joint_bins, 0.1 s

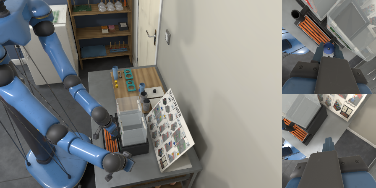R joints 23 45 60 35 -101 -80, 684 -333 199, 24 52 -82, 91 -42 0, 0. L joints -45 49 53 -19 -105 96, 556 -164 186, 18 26 -95, 82 -57 0, 34. Torso joints 710. Base. Camera 785 -861 1194, -8 71 -70, 99 14 3

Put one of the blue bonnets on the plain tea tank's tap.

128 128 128 128 128 128 0 128 128 128 128 128 128 80 128 128 128 128
